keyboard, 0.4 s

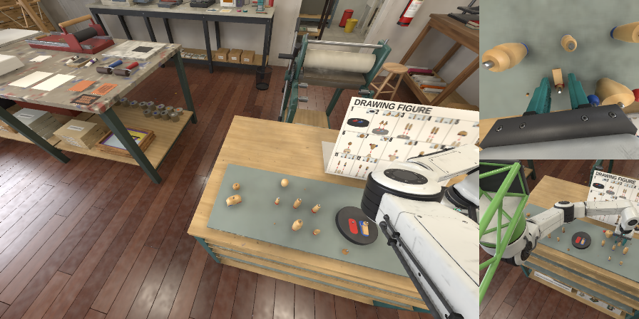R 613 555 197, 0 100 0, -98 0 21, 33. Base. Camera 1422, 0 79 62, 100 0 0

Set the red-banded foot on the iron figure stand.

> r1 x33
